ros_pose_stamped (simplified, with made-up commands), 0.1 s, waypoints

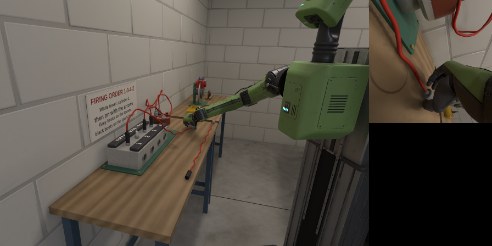R 325 -744 19, -29 -60 -75, 73 -64 23, 34, tips 15 22 124, 24 71 125, 6 71 125, -10 40 66. Base. Camera 578 659 516, -14 -94 -32, -99 14 3
pose: {position: {x: 0.3247, y: -0.7440, z: 0.0192}, orientation: {x: 0.868, y: 0.348, z: -0.263, w: 0.238}}
gripper: {position: 0.0337}
thumb: {thumb_x: 0.0146, thumb_y: 0.0224, thumb_z: 0.1240}
index: {index_x: 0.0237, index_y: 0.0711, index_z: 0.1253}
middle: {middle_x: 0.0061, middle_y: 0.0710, middle_z: 0.1251}
ring: {ring_x: -0.0098, ring_y: 0.0399, ring_z: 0.0659}
base: {forward: 0.0000, left: 0.0000, turn_left: 0.000}

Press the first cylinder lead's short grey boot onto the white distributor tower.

pose: {position: {x: 0.3241, y: -0.7440, z: 0.0145}, orientation: {x: 0.867, y: 0.352, z: -0.263, w: 0.235}}
gripper: {position: 0.0339}
thumb: {thumb_x: 0.0150, thumb_y: 0.0222, thumb_z: 0.1240}
index: {index_x: 0.0236, index_y: 0.0711, index_z: 0.1253}
middle: {middle_x: 0.0061, middle_y: 0.0714, middle_z: 0.1251}
ring: {ring_x: -0.0098, ring_y: 0.0396, ring_z: 0.0658}
